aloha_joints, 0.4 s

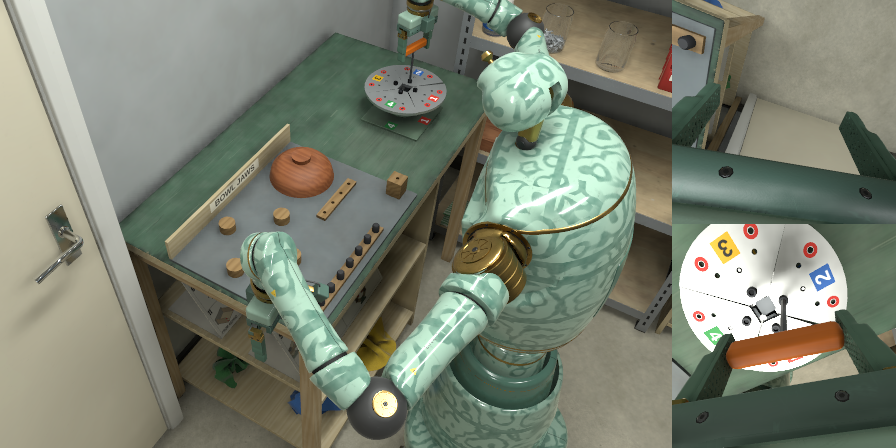R joints 106 75 -76 85 141 -138 -94, 478 -519 203, 1 -1 -100, -39 -92 1, 89. L joints 64 75 -32 113 150 -149 94, 422 420 169, -1 0 -100, -1 100 0, 110. Torso joints 248. Base. Camera 74 994 1178, 26 -63 -74, -92 -40 2
[1.117, 1.310, -0.566, 1.967, 2.622, -2.595, 1.642, 1.00, 1.852, 1.303, -1.325, 1.478, 2.468, -2.415, -1.648, 0.81, 0.248, 0.000, 0.000, 0.000]

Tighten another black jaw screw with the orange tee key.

[1.116, 1.310, -0.565, 1.966, 2.622, -2.594, 1.642, 1.00, 1.903, 1.306, -1.389, 1.478, 2.464, -2.387, -1.198, 0.72, 0.248, 0.000, 0.000, 0.000]
